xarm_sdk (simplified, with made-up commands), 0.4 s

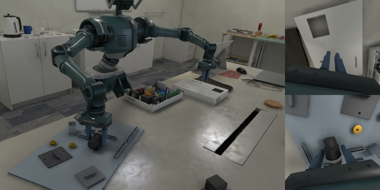R 488 -551 41, 2 0 -100, -94 -35 -2, 56. L 509 332 104, 1 1 -100, -44 -90 -1, 16. Base. Camera 1093 -1048 578, -57 72 -40, 76 64 7
right.set_servo_cartesian([488.2, -551.2, 41.2, -178.9, -0.3, -69.6])
right.set_gripper_position(432)
left.set_servo_cartesian([508.7, 332.2, 103.7, -179.5, -0.3, -26.0])
left.set_gripper_position(122)
base.move(0.0, 0.0, 0.0)

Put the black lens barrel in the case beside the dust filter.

right.set_gripper_position(370)
left.set_servo_cartesian([508.9, 332.3, 103.7, -179.5, -0.3, -26.0])
base.move(0.0, -0.1, 0.0)
